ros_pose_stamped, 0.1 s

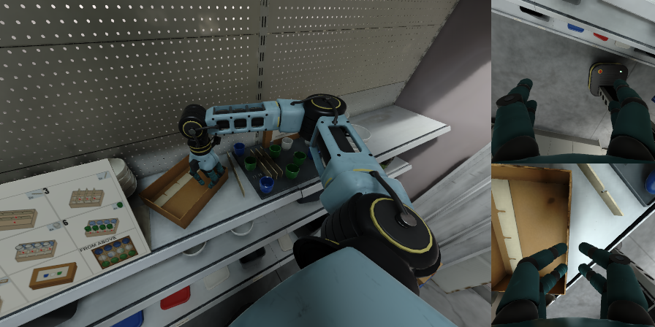R 470 -208 119, 1 -2 -100, -91 -40 0, 15, tips 18 -16 131, 19 16 131, -19 16 131, -19 -17 131. L 342 441 124, 0 0 -100, 0 -100 0, 112, tips 19 66 131, 19 -66 131, -19 -66 131, -19 66 131. Base. Head -42 43. Camera 115 -54 541, 54 -49 -69, -67 -74 0
right_pose: {position: {x: 0.4698, y: -0.2081, z: 0.1187}, orientation: {x: 0.838, y: -0.545, z: 0.011, w: 0.006}}
right_gripper: {position: 0.0151}
right_thumb: {thumb_x: 0.0182, thumb_y: -0.0156, thumb_z: 0.1309}
right_index: {index_x: 0.0186, index_y: 0.0157, index_z: 0.1309}
right_middle: {middle_x: -0.0186, middle_y: 0.0158, middle_z: 0.1310}
right_ring: {ring_x: -0.0186, ring_y: -0.0166, ring_z: 0.1315}
left_pose: {position: {x: 0.3420, y: 0.4411, z: 0.1238}, orientation: {x: 1.000, y: 0.000, z: -0.001, w: 0.000}}
left_gripper: {position: 0.1117}
left_thumb: {thumb_x: 0.0186, thumb_y: 0.0661, thumb_z: 0.1310}
left_index: {index_x: 0.0186, index_y: -0.0661, index_z: 0.1310}
left_middle: {middle_x: -0.0186, middle_y: -0.0661, middle_z: 0.1310}
left_ring: {ring_x: -0.0186, ring_y: 0.0661, ring_z: 0.1310}
base: {forward: 0.0000, left: 0.0000, turn_left: 0.000}
head: {pan: -0.733, tilt: 0.756}

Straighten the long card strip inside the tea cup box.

right_pose: {position: {x: 0.4768, y: -0.1925, z: 0.1002}, orientation: {x: 0.817, y: -0.577, z: 0.001, w: 0.001}}
right_gripper: {position: 0.0152}
right_thumb: {thumb_x: 0.0181, thumb_y: -0.0147, thumb_z: 0.1310}
right_index: {index_x: 0.0186, index_y: 0.0158, index_z: 0.1309}
right_middle: {middle_x: -0.0186, middle_y: 0.0156, middle_z: 0.1311}
right_ring: {ring_x: -0.0186, ring_y: -0.0166, ring_z: 0.1314}
left_pose: {position: {x: 0.3419, y: 0.4411, z: 0.1239}, orientation: {x: 1.000, y: 0.000, z: -0.002, w: 0.001}}
base: {forward: -0.0001, left: -0.0001, turn_left: 0.000}
